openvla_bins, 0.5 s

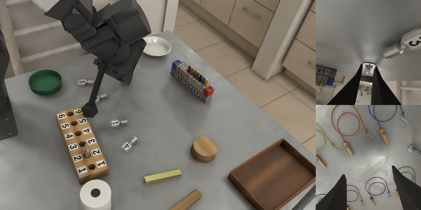R 236 232 360, -15 67 73, -43 -70 56, 75. L -79 -59 735, 29 12 95, -84 -45 31, 19. Camera 1369, 11 -69 -72

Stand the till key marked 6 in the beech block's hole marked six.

128 128 128 128 128 128 255 132 110 94 106 126 126 59
